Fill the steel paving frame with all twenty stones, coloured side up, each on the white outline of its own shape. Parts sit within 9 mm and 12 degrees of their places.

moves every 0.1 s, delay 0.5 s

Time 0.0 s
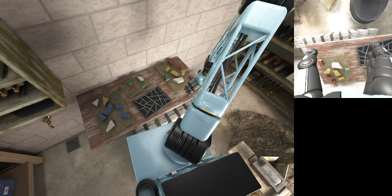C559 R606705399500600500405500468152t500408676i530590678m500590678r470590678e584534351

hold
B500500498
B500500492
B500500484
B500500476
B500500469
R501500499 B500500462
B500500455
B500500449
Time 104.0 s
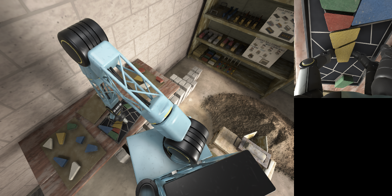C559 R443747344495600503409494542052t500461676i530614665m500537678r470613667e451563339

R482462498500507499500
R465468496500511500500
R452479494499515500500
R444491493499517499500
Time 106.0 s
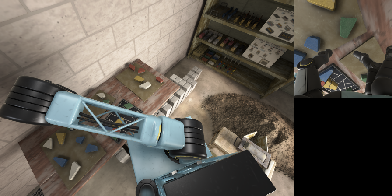C559 R359729332500600504476496597065t500454676i530624657m500543678r470623659e426576289

hold
hold
hold
hold
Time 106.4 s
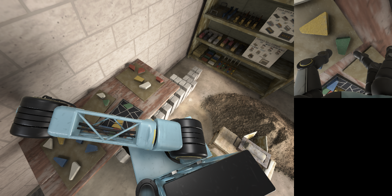C559 R345734330501600504491496600065t500454676i530624657m500543678r470623659e421590285

hold
hold
hold
R501499501
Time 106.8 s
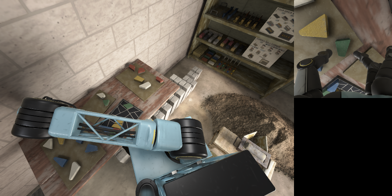C559 R344735330499600504492496600065t500454676i530624657m500543678r470623659e421590285

hold
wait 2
R500505499500500499500t500503500m500497500r500502498
R500512499t500505500m500495500
R501518499
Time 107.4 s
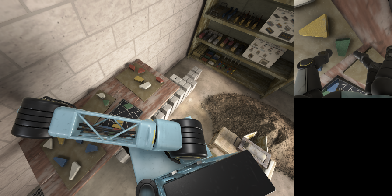C559 R344735330499600504492496600065t500454676i530624657m500543678r470623659e421590285

R501519500500499500500t500505500m500495500
R501515500t500505500m500495500
R500511500t500505500m500495500
R500506500t500505500m500495500
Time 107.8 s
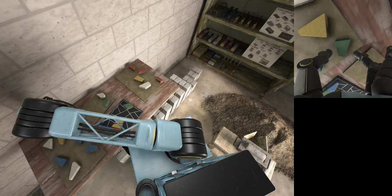C559 R344736330500600504492496600063t500455676i530624657m500542678r470622659e420591285

R501503500t500505500m500495500
Rt500505500m500495500
Rt500505500m500495500
Rt500505500m500495500
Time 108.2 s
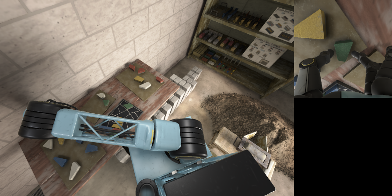C559 R344743330500600504491496600052t500461676i530624657m500536678r470622660e419597286

Rt500501500m500499500
Rt500505499i500498502m500492498r500501499
Rt500510497i500494505m500484495r500498502
Rt500514495i500493506m500478492r500494505
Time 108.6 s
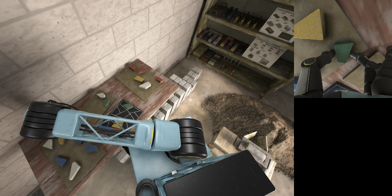C559 R344745330500600504491496600040t500466676i530624657m500530678r470622660e419598286

Ri500492506r500492506
R500498500t500515495i500492506m500478492r500492506
R500491500t500515496i500492506m500477493r500494504
R500482500i500492505m500477492r500498501
R502473500500499500500i500492505
R506469501500497500500i500492505m500476492r500503498
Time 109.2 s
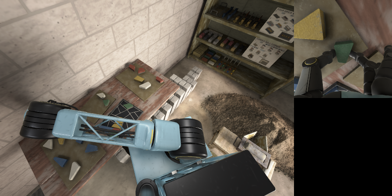C559 R344745330500600504491496600036t500468676i530620661m500528678r470619662e419598286

R517474503500491500500i500492505
R531482505500483500500i500492504r500504497
R547491508500478500500
R558496509500475500500i500495502
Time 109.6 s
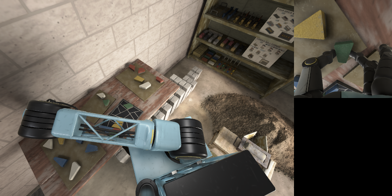C559 R344741330500600504491496600035t500469675i530610668m500528678r470605672e420595286

R563498510500473499500
R563498510500473499500
R562500510499473499500
R562501509499473499500
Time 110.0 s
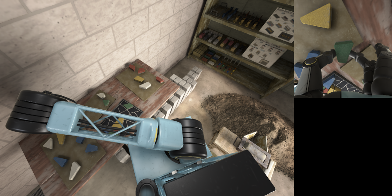C559 R349732331499600504481496598035t500469676i530602673m500527678r470605672e424581288

R559503509499474499500
R554506508499476499500
R543508507499480499500
R531508505500484500500
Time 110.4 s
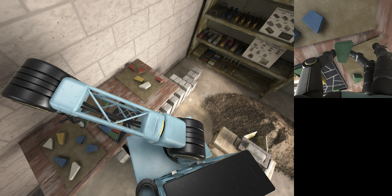C559 R374730335497600504445495584035t500469676i530596676m500527678r470602674e433565300

R518506503500491500500
R508504501500496499500
hold
R501500500
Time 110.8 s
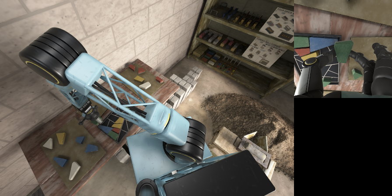C559 R402732339496600502415496552035t500469676i530596676m500527678r470602674e443557316

hold
hold
hold
hold
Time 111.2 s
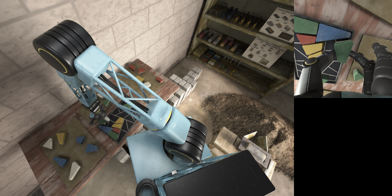C559 R411735341496600502407496537035t500469676i530596676m500527678r470602674e446557323

hold
R500501501
R499503501
R500505501
R500507500
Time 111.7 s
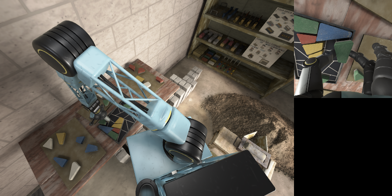C559 R412735341496600502407496537035t500469676i530596676m500527678r470602674e446557323

R501511500500500502500
R501513500501500504500
R502513501501500505500
R501512499501500506500
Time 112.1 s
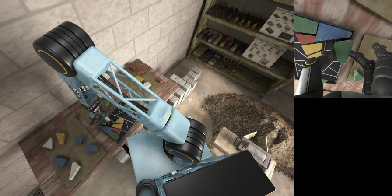C559 R411736341497600502407496537035t500469676i530596676m500527678r470602674e446558323

R502510499501500506500
R501507500501500505500
R501504500
hold
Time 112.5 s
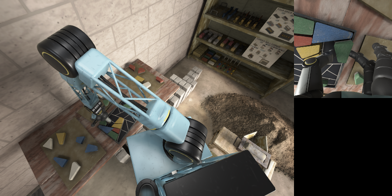C559 R411741341493600503408493537035t500469676i530596676m500527678r470602674e444561325

hold
R500500500
hold
hold
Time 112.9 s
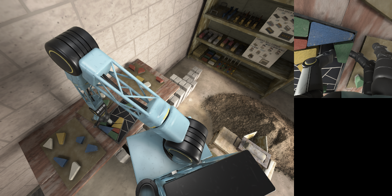C559 R411746341486599504408485537035t500469676i530596676m500527678r470602674e445564330

Rt500512497m500482494r500505497
Rt500504499m500494498r500502499
Rt500499500m500501500r500501500
hold
Rt500499500r500499500
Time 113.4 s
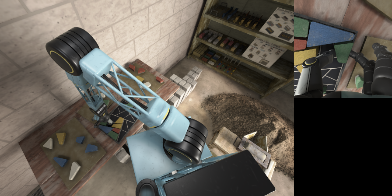C559 R412746341486599504408485537035t500469676i530596676m500527678r470602674e445565331

Rt500499500m500500499r500498501
Rt500497500i500505497m500503500r500504498
Rt500495500m500505500
Rt500497500m500504500
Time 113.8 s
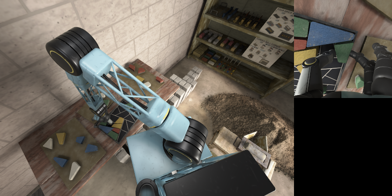C559 R412746341486599504408485537038t500468676i530596676m500529678r470602674e445565331

Rt500499500i500511494m500502500r500509494
Ri500513492r500512491
Ri500518488r500509494
Ri500515490r500512491
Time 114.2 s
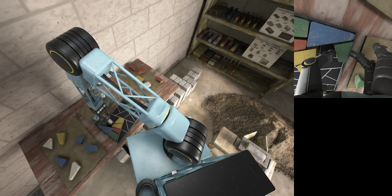C559 R412746341486599504408485537042t500466676i530598674m500531678r470604673e445565331

Ri500511492
Ri500505496r500508493
R500498500t500498500m500502500
R500490500t500495500i500504496m500506500
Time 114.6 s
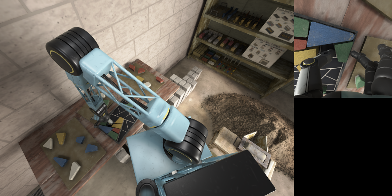C559 R412746341486599504408485537047t500463676i530610667m500534678r470613667e445565331

R499480499t500491500m500509500
R494469495500499500500t500489500m500511500
R487465489500497499500t500490500m500509500
R476471479499495498500
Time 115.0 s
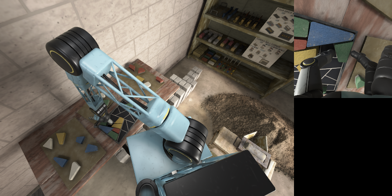C559 R412746341486599504408485537047t500463676i530622660m500534678r470622659e445565331

R466481470499493497500
R459490466500493496500
R458497463500493496500
R457501462500492496500e479513462
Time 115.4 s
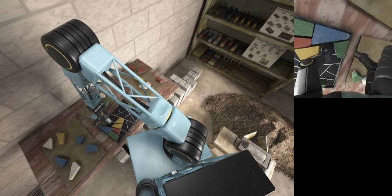C559 R411738340485599504408485537063t500456676i530622660m500543678r470624657e448558328

R457502463500492497500e480515464
R459504464500493497500e481517468
R462506466500493497500e482519473
R470509473500494498500e484520479
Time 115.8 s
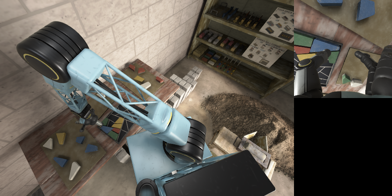C559 R395729327490599502404490527074t500450676i530622660m500548678r470624657e445553314

R477509480500495499500e488516486
R487507488500497499500e493511493
R494504495e496507497
R499502499e499502500
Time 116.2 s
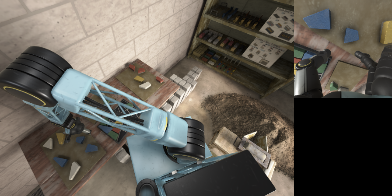C559 R377730311495600501401495516075t500450676i530622660m500548678r470624657e436559299

R500500500e500500501
Re500500501
hold
hold
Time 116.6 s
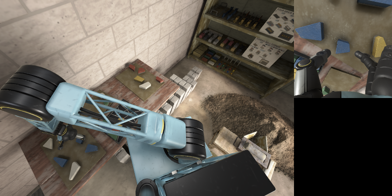C559 R369733303499600501401498510075t500450676i530622660m500548678r470624657e431566292

R501505500t500504500i500503497m500497500
R500512500t500505500m500495500
R500517500t500505500m500495500
R500519499499500501500t500505500m500495500
R501516499t500505500m500495500
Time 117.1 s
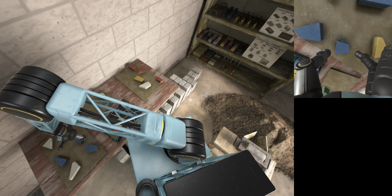C559 R369734303498600501401498510075t500450676i530622660m500548678r470624657e430567291

R501511501t500505500m500495500
R500506500t500505500m500495500
R500502500t500505500m500495500
R500500500t500505500m500495500
